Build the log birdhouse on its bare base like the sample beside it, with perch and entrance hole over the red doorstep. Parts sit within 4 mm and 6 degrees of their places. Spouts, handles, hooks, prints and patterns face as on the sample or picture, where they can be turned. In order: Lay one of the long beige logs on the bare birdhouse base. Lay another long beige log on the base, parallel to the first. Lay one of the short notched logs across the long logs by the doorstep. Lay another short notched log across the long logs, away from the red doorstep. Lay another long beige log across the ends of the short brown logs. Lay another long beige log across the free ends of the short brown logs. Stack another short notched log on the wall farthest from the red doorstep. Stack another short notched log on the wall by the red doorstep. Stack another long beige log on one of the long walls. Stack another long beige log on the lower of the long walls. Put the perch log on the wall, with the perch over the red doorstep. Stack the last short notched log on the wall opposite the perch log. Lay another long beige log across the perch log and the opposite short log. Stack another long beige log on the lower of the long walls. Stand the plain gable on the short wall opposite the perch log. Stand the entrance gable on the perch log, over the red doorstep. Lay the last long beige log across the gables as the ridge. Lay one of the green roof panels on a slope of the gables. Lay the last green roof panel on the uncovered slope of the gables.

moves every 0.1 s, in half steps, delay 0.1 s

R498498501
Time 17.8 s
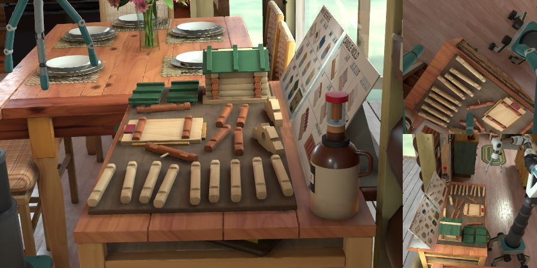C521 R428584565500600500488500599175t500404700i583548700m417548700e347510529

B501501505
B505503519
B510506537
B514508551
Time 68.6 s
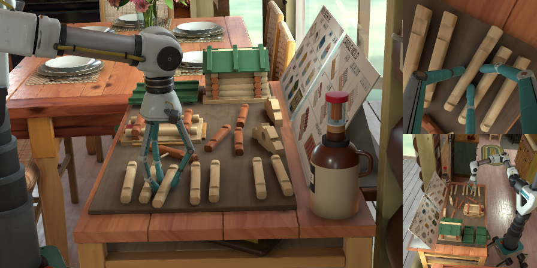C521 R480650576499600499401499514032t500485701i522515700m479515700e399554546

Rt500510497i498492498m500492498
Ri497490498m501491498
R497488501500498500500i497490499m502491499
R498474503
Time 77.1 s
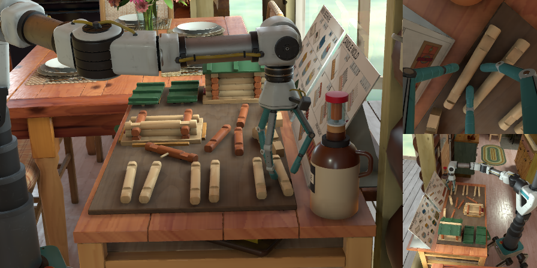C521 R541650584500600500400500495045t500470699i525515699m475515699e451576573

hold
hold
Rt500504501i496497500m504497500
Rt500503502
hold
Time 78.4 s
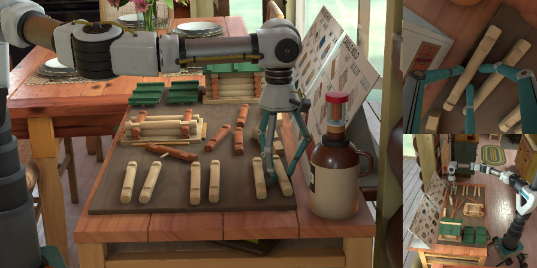C521 R541650584500600500400500495032t500482701i521513699m479513700e451576573

Rt500508498
Rt500508498m501497499
Rt500509498i500496501m501495499
R496490502t500509498i500494501m501493499
R496476502t500510497i500492500m501492499
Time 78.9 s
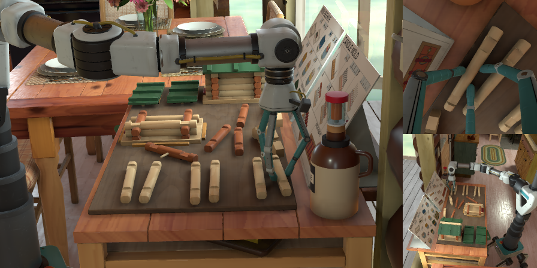C521 R541650584500600500400500495031t500485701i521514700m479514700e451576573

R492454509500494500500
R484432518500484500500
R470418538500474500500
R450416561500462500500
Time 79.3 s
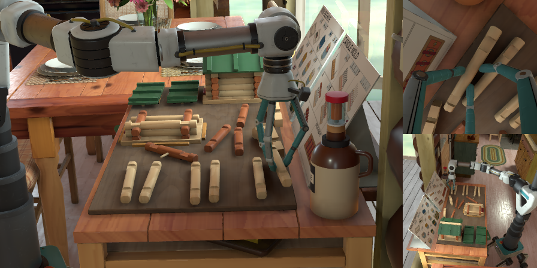C521 R539641586500600500401500488031t500484701i521513701m479513700e450573571

R434430584500454500500
R421450601500450500500
R412472610502450501500
R408486617501450503500
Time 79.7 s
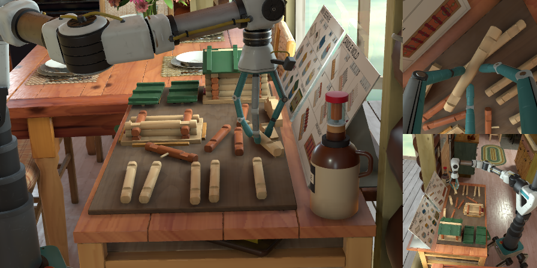C521 R528632601501600500408501462031t500484701i521513701m479513700e446571567

R407494619501450503500
R407496619502450501500
R407498619502448501500
R405496618502448501500e507502507
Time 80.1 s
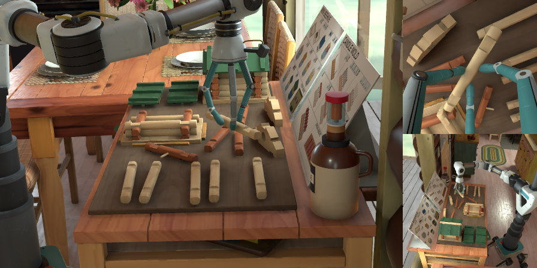C521 R513631621501600500422500437031t500484701i521513701m479513700e444571566

R407498619501448503500e514502511
R407498619501450503500
R407498619502450501500
R407496619502450501500
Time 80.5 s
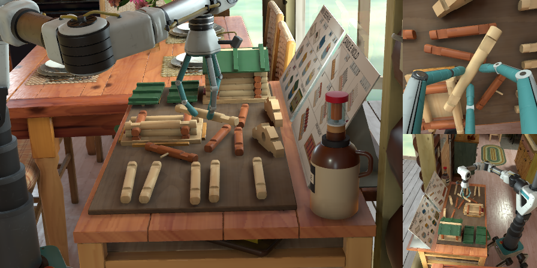C521 R498632640500600500444500417031t500484701i521513701m479513700e448572569

R407496619502448501500
R407498619502448501500
R411506612500450500500
R419516603500450500500
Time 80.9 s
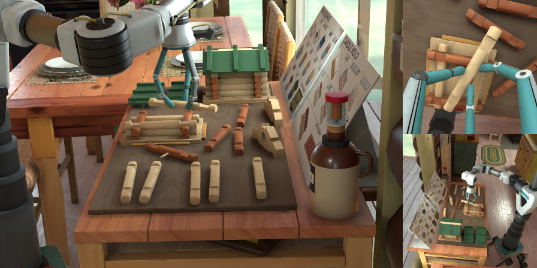C521 R483632660500600500471500404031t500484701i521513701m479513700e456575577

R433522585500454500500
R451524564501462503500
R467518538501472503500
Re502502504
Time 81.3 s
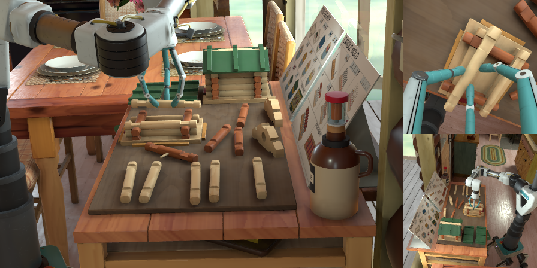C521 R475636672500600500494500400031t500484701i521513701m479513700e462579586

hold
hold
hold
hold
R498506503500500496500
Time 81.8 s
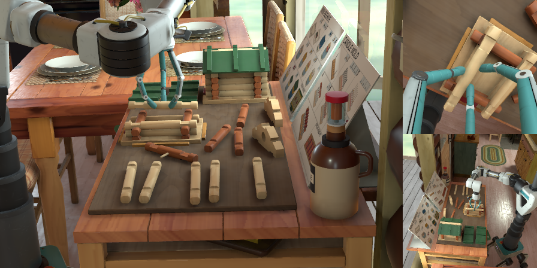C521 R474636672499600500497500400031t500484701i521513701m479513700e462578586

R500514504
R498522503500502496500
R499522502
R499520502
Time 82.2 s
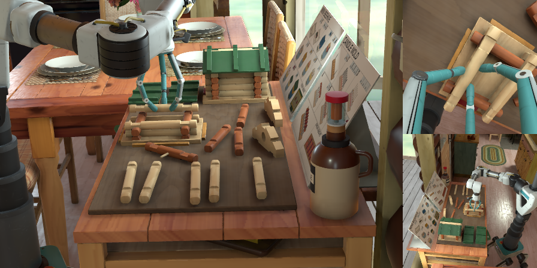C521 R474640673501600500496500400031t500484701i521513701m479513700e461580586

R499516502499500497500
hold
hold
hold
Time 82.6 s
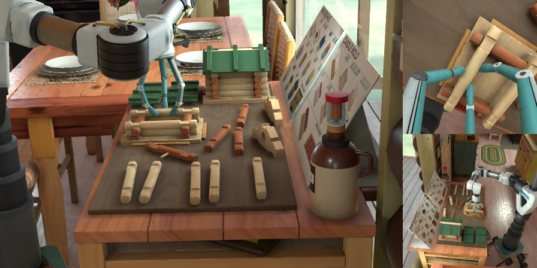C521 R474642673502600500496500400031t500484701i521513701m479513700e461580586

R497500501t500506499i500499499m500499500
R497502501t500502500i500500499
R497500501t500499500i501500500m499500500
R497496501t500499500m498500500
R497486501t500498500i502500501
R497474501t500498499i503501500m497501500
R498460499500506500500t500493499i505502500m494502500
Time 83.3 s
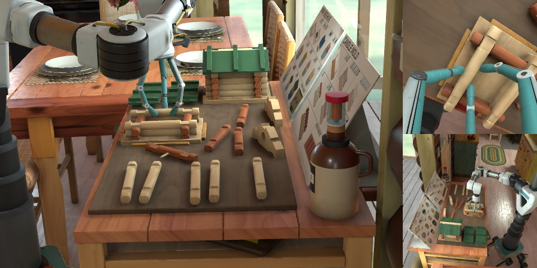C521 R474641673502600500496500400035t500482702i523514701m478514700e461580586

R502452497500512500500t500486498i508504499m490505500
R509458494500526500500t500486499i508504499m491505500
R515472488499538502500t500492499i504502499m495502500
R524484480499546502500i500499500m499500500
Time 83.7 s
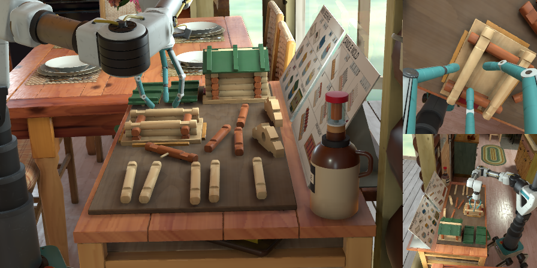C521 R475635672502600500487500401058t500468700i531518700m468519700e462578586

R536492473500548500500i497498500m502498500
R546496465500548500500i497498500m504498500
R552498457500550500500m504498500
R557498453500550500500
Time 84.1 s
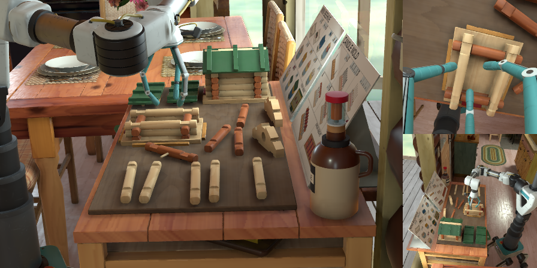C521 R482633667501600500461500408055t500467700i529517700m470517700e459577582

R561498451500550500500
R564498450500548500500
R565498449500548500500
R565496449500550500500
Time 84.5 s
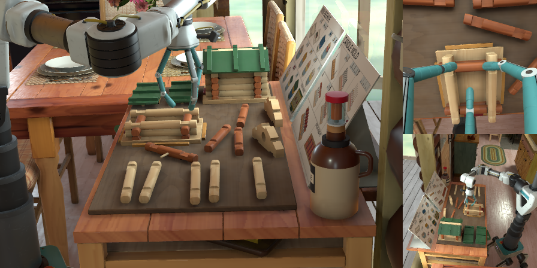C521 R492634659500600499436500423053t500467700i528516700m471517700e457576579

R565496449500550500500
R565496449500550500500
R565498449500548500500e494492491
R565498449498548499500e495490492
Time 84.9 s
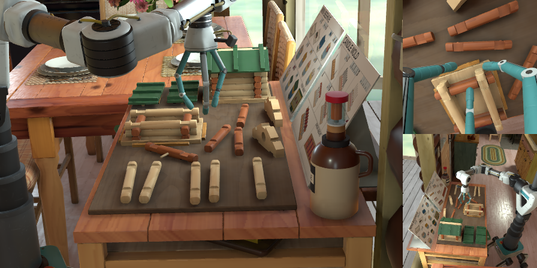C521 R503633650500600500417499444053t500467700i528516700m471517700e455575577

R562498449499548497500
R556502455499550497500
R549510460501550498500
R542520467500550500500
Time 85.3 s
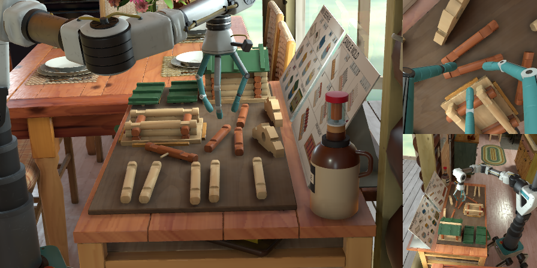C521 R514634642500600500405500469053t500467700i528516700m471517700e455574576

R533530473500548500500
R523532482500542500500
R514528490498536499500
R506518494
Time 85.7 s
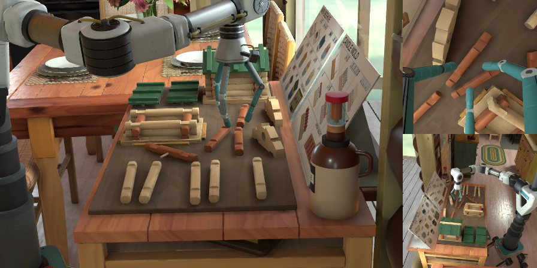C521 R520639637499600500400499496053t500467700i528516700m471517700e455576577

R501508498501512498500
R497502501501504498500
hold
hold
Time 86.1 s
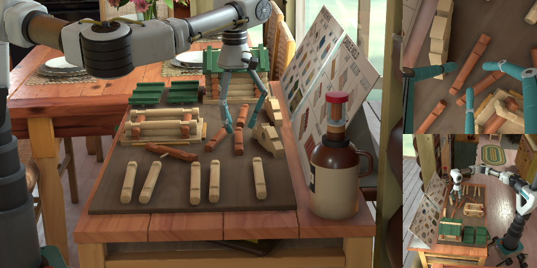C521 R520641637500600500400500503053t500467700i528516700m471517700e455576576

hold
R499510502t500501500i498499500m502499500
R499526502t500506499i493496499m507496499
R499536502498500499500t500502500i498499500m502499500
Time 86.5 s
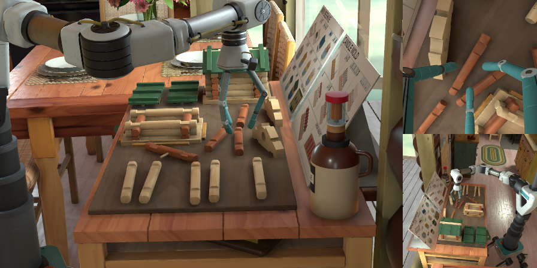C521 R521643637500600500400500503049t500469699i526515699m474515699e455577576

R499538502t500504499i496498499m504497499
R497532501t500499500i502501500m499501500
R496524502500500500500
R496514502t500499501
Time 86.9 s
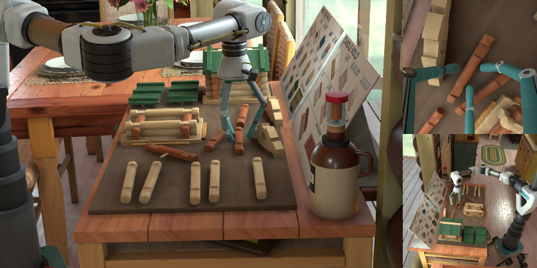C521 R521649637500600500400500503045t500471699i525514699m476514699e455579577

hold
hold
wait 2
Rt500503502i496497501m504497501
hold
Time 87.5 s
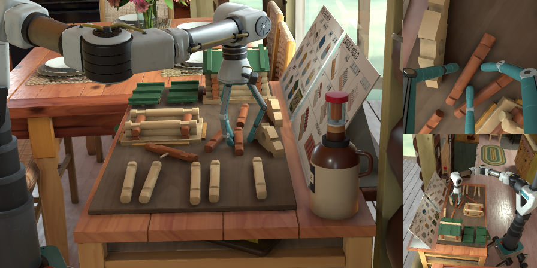C521 R521650637500600500400500503046t500470700i526515699m475515699e455579577

Rm503498500
Rt500506500
Rt500507500
Rt500507500
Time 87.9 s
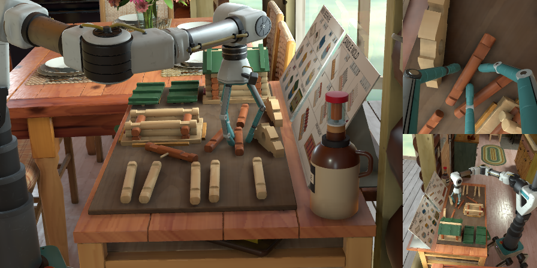C521 R521650637500600500400500503036t500476702i522512700m479512699e455579577

Rt500507499
Rt500508499
Rt500509498i499500499
Rt500509498m500498500
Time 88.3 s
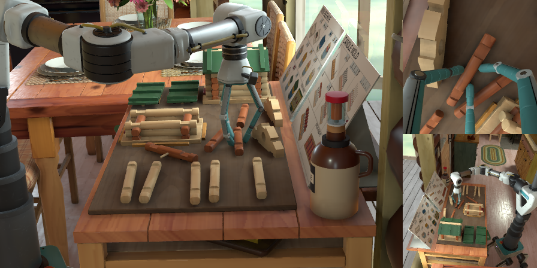C521 R521650637500600500400500503032t500483701i522513700m479514699e455579577

Rt500510497i498498498m501496500
Rt500510497i498495498m501494500
Ri498492499m502491500
Ri498491499
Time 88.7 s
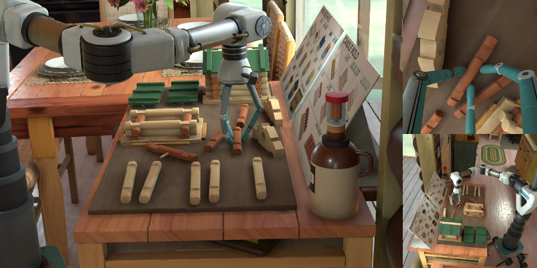C521 R521650637500600500400500503031t500485701i521515699m478514700e455579577

R497490501
R497480501
R495462504
R488444509
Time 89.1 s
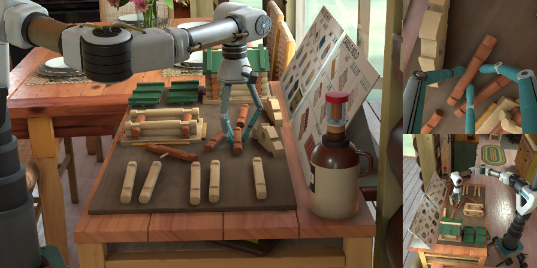C521 R521648637500600500400500503031t500485701i521513699m479513701e455578577

R474430519
R457422532
R435428547
R418442560
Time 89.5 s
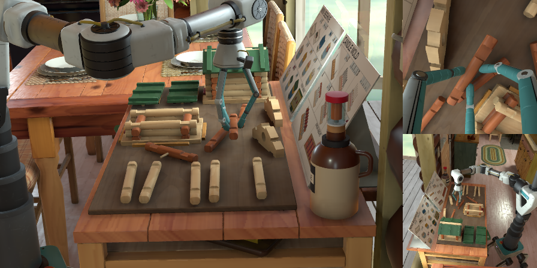C521 R516638640500600500400500503031t500484701i521513699m479513701e455576576

R406460568
R400478574
R403494572
R412506565e506504509
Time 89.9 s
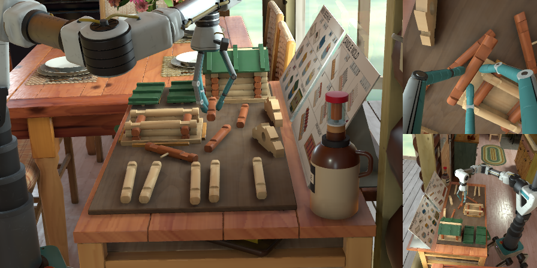C521 R501632651501600500400501503031t500484701i521513699m479513701e456576577

R430510553
R449512537502500501500
R466508524
hold
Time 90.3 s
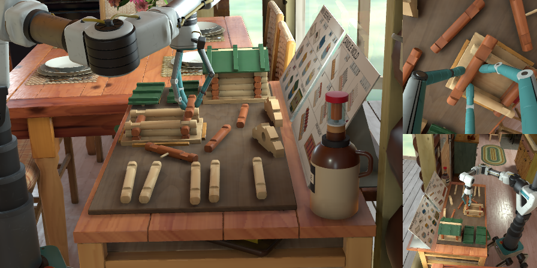C521 R491634659501600500400501503031t500484701i521513699m479513701e457576579

hold
hold
R497498501
hold
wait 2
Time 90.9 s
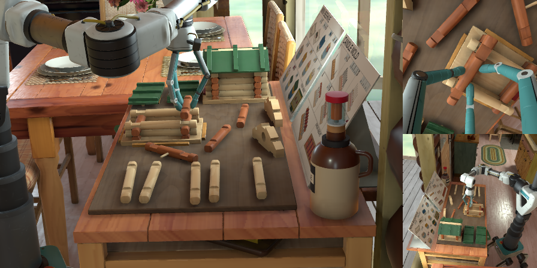C521 R489634660500600500400500503031t500484701i521513699m479513701e457576579

R497506501503500499500
R496514500506500499500
R496520500
R497520501504500500500
R496518502
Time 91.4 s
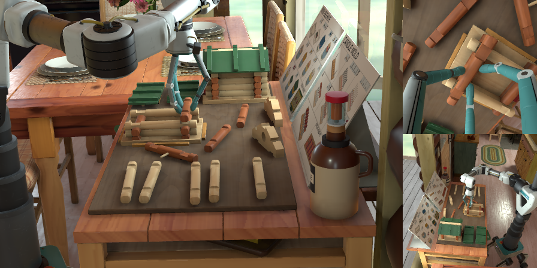C521 R489637660500600503400500503031t500484701i521513699m479513701e455577577

R496514502
R497508501
hold
hold
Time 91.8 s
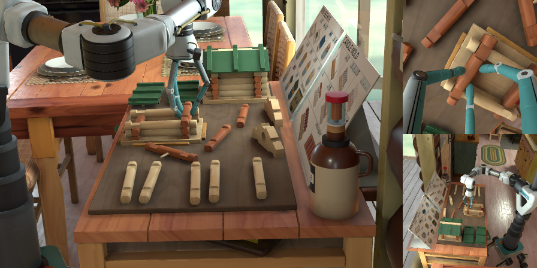C521 R489639660500600503400500503031t500484701i521513699m479513701e455578577

hold
R497500501t500505499i500499500m500499499
Rt500502500
Rt500499500i501500500m499500500
R496496502t500499500
R496484502t500498499i502500500m498500500
R498472503t500498499i503501500m497501500
R503458507t500494499i506503500m495502500
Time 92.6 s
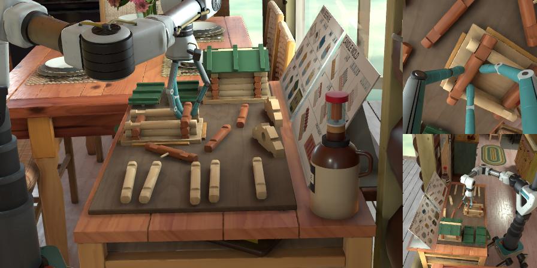C521 R489639660500600503400500503035t500482701i522514699m477514700e455577577

R510450511498502499500t500486499i510505500m492504500
R530458523498504499500t500486499i510505500
R552470537498506499500t500492499i506502500m497502499
R578484556497506501500i501500500m501499499
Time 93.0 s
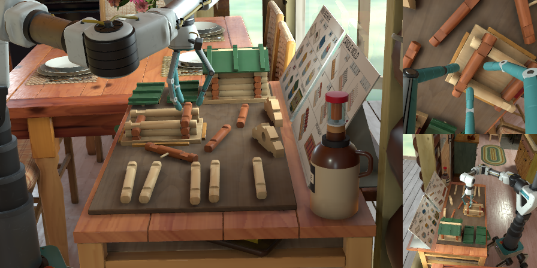C521 R492632663500600503400500505057t500468700i532519699m469518700e459577582

R597494567497508501500i498498500m503498499
R609506575496510500500i496498500
R611518576497510498500i496497500m501499500
R604532572497510498500
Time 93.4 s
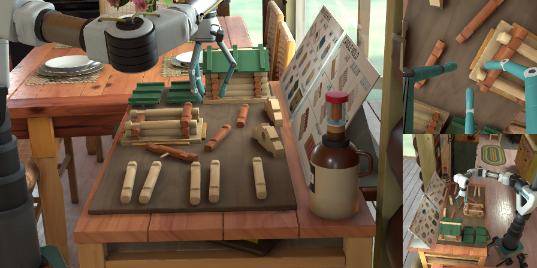C521 R508632673499600501400499509054t500467699i531518699m472516699e469578598

R592542564498508496500
R571544549498506496500
R548536532
R524520518
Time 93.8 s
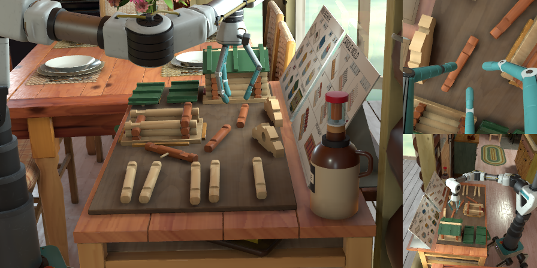C521 R523638683499600500401499514053t500467699i529516699m472516699e474580611

R509508508
hold
hold
hold
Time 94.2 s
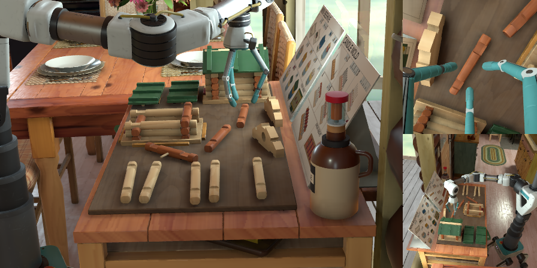C521 R526640684500600500401500514053t500467699i529516699m472516699e474580613

R497514501500502500500t500503500i498499500m502499500
R497530501i496498499m504498499
R497542501t500508498i490495498m510495498
R496542502t500501500i499500500m501500500
R496534502t500505499i495497499m505497499
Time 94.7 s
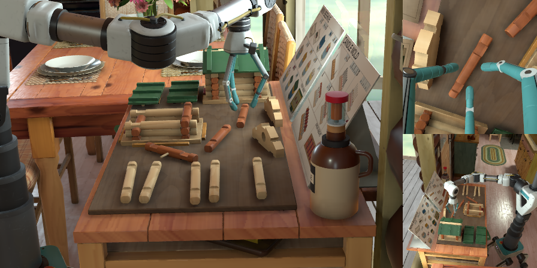C521 R526646684500600500401500515039t500473698i522513698m478513698e474583612

R497526501t500497501i504502501m496502501
Rm497501501
hold
hold
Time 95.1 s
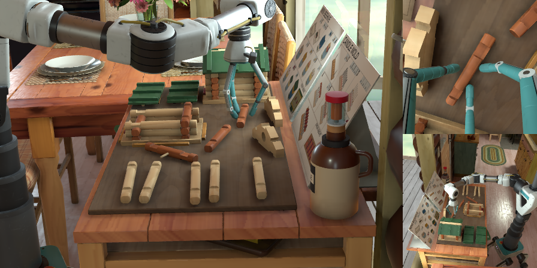C521 R526650684500600500401500515044t500471699i525514699m475514699e473584612

hold
Rt500504501i496498501m504498500
Rt500503502
hold
Rt500503501
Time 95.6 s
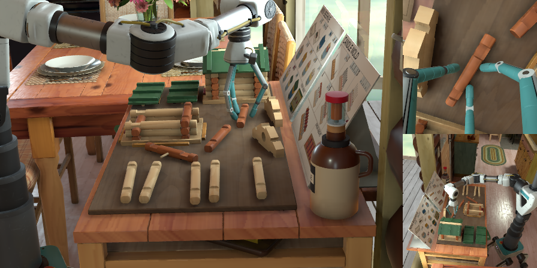C521 R526650684500600500401500515039t500474701i522513700m478513699e473584612

Rt500505500
Rt500506500
Rt500506500
Rt500506500
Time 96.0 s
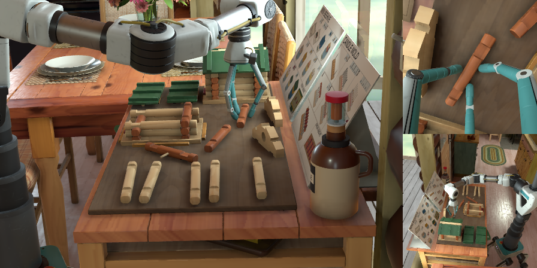C521 R526650684500600500401500515034t500479701i521512700m478512699e473584612

Rt500506499
Rt500507499
Rt500508498i500498499m501498500
Rt500508498i499496498m501496500
Rt500509498i499494498m501494500
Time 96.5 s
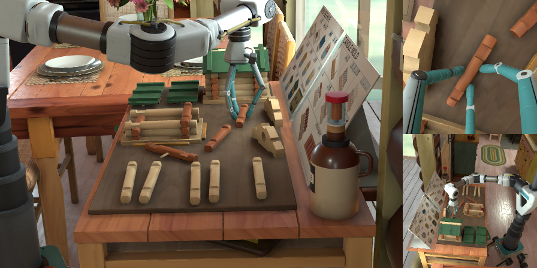C521 R526650684500600500401500515032t500484701i521514700m479514700e473584612

Rt500509497i499493498m501493499
R497490501t500510497i499492499m501491499
R497478501
R491456499
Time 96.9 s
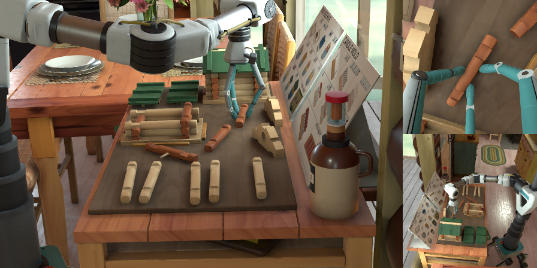C521 R526650684500600500401500515031t500484701i521513699m479513700e474584612

R477434495
R456418487500498500500e496466469
R431410478
R406420470500496500500
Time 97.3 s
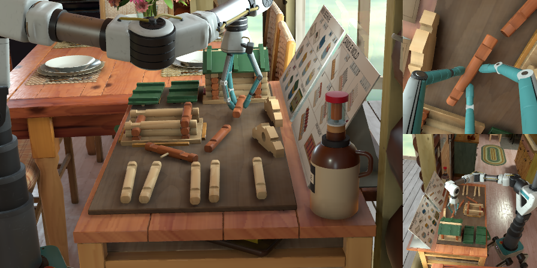C521 R522639683501600500401501514031t500484701i521513699m479513700e473579608

R384438463499494502500
R371460457501494503500
R365480456501494503500
R360490456501494503500
